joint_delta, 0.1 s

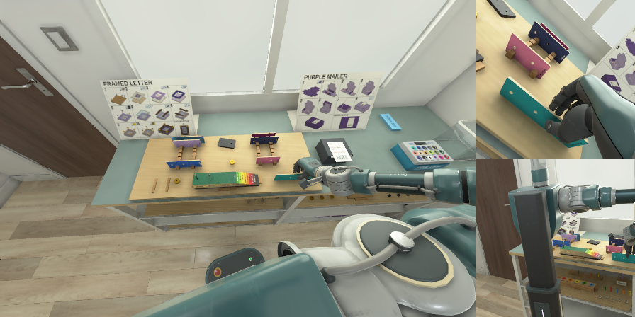R joints 60 97 -113 122 -14 -29 105, 353 -380 848, 13 2 -99, 99 -10 12, 14, tips 15 32 125, 21 61 125, 4 61 126, -13 61 121, -27 64 109. Torso joints 758. Base. Head -18 56. Camera 119 -28 1467, 53 -17 -83, -31 -95 0

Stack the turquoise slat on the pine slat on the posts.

R500500500500500500499488t500507500i500495500m500494500r501495500l500496500 B500500500
